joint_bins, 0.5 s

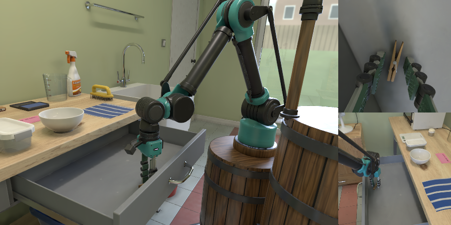R joints -105 33 142 0 90 -2, 63 525 20, 0 0 -100, 96 28 0, 34. Camera -598 694 465, 91 -32 -28, -32 -95 5

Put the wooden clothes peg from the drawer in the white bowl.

128 128 128 128 128 128 2
